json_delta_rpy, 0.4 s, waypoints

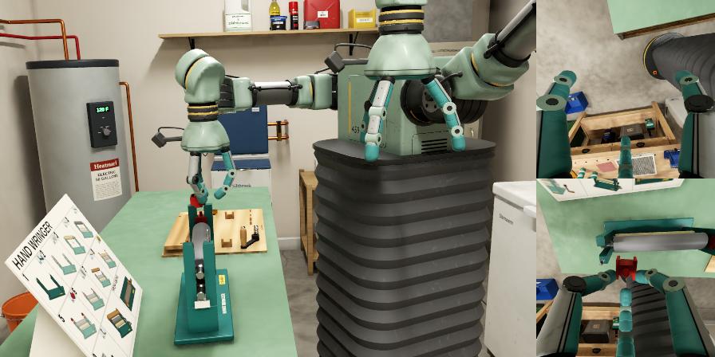R 505 48 291, -1 0 -100, -73 -68 1, 26, tips 0 -23 147, 19 12 147, -15 9 145. L 317 413 426, 0 0 -100, 0 -100 0, 142, tips 0 82 147, 71 -41 147, -71 -41 147. Base. Camera 747 994 539, -36 -91 -22, -93 37 -3

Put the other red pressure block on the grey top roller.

{"right": {"position": {"x": 19.2, "y": 48.2, "z": -29.0}, "rotation": {"roll": 0.3, "pitch": -0.5, "yaw": 0.4}, "grip": 0.08, "thumb": {"thumb_x": 0.0, "thumb_y": 3.4, "thumb_z": -1.9}, "index": {"index_x": -3.4, "index_y": -5.4, "index_z": -2.0}, "middle": {"middle_x": -0.2, "middle_y": -0.7, "middle_z": -0.5}}, "left": {"position": {"x": 0.0, "y": -0.8, "z": 0.2}, "rotation": {"roll": 0.0, "pitch": -0.1, "yaw": 0.0}}, "base": {"forward": 0.1, "left": 0.1, "turn_left": 0.0}}
